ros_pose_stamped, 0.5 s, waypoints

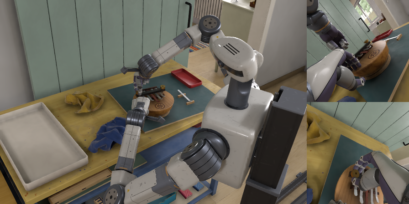R 559 -200 921, 0 0 -100, 70 -71 0, 19, tips 15 31 124, 24 65 125, 6 63 125, -10 42 56, -22 42 50. L 476 -129 877, 24 -54 -81, -32 74 -59, 30, tips 15 -24 124, 21 -69 125, 4 -70 126, -12 -70 122, -27 -72 109. Base. Camera -140 915 1748, 40 -73 -56, -86 -51 4
right_pose: {position: {x: 0.5588, y: -0.1997, z: 0.9214}, orientation: {x: -0.925, y: -0.380, z: -0.001, w: 0.000}}
right_gripper: {position: 0.0187}
right_thumb: {thumb_x: 0.0149, thumb_y: 0.0306, thumb_z: 0.1240}
right_index: {index_x: 0.0239, index_y: 0.0653, index_z: 0.1252}
right_middle: {middle_x: 0.0062, middle_y: 0.0632, middle_z: 0.1250}
right_ring: {ring_x: -0.0098, ring_y: 0.0424, ring_z: 0.0558}
right_little: {little_x: -0.0218, little_y: 0.0417, little_z: 0.0505}
left_pose: {position: {x: 0.4757, y: -0.1288, z: 0.8774}, orientation: {x: -0.192, y: 0.931, z: -0.303, w: 0.066}}
left_gripper: {position: 0.0303}
left_thumb: {thumb_x: 0.0150, thumb_y: -0.0241, thumb_z: 0.1243}
left_index: {index_x: 0.0210, index_y: -0.0688, index_z: 0.1248}
left_middle: {middle_x: 0.0035, middle_y: -0.0701, middle_z: 0.1256}
left_ring: {ring_x: -0.0124, ring_y: -0.0699, ring_z: 0.1216}
left_little: {little_x: -0.0274, little_y: -0.0719, little_z: 0.1093}
base: {forward: 0.0000, left: 0.0000, turn_left: 0.000}

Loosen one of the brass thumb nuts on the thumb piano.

right_pose: {position: {x: 0.5597, y: -0.2000, z: 0.9202}, orientation: {x: -0.925, y: -0.380, z: 0.000, w: 0.001}}
right_gripper: {position: 0.0290}
right_thumb: {thumb_x: 0.0149, thumb_y: 0.0256, thumb_z: 0.1240}
right_index: {index_x: 0.0239, index_y: 0.0693, index_z: 0.1252}
right_middle: {middle_x: 0.0063, middle_y: 0.0692, middle_z: 0.1250}
right_ring: {ring_x: -0.0097, ring_y: 0.0395, ring_z: 0.0589}
right_little: {little_x: -0.0218, little_y: 0.0407, little_z: 0.0535}
left_pose: {position: {x: 0.4767, y: -0.1293, z: 0.8698}, orientation: {x: -0.194, y: 0.934, z: -0.295, w: 0.061}}
left_gripper: {position: 0.0272}
left_thumb: {thumb_x: 0.0151, thumb_y: -0.0239, thumb_z: 0.1243}
left_index: {index_x: 0.0210, index_y: -0.0690, index_z: 0.1254}
left_middle: {middle_x: 0.0045, middle_y: -0.0631, middle_z: 0.1246}
left_ring: {ring_x: -0.0125, ring_y: -0.0703, ring_z: 0.1217}
left_little: {little_x: -0.0273, little_y: -0.0718, little_z: 0.1093}
base: {forward: -0.0001, left: -0.0002, turn_left: 0.000}
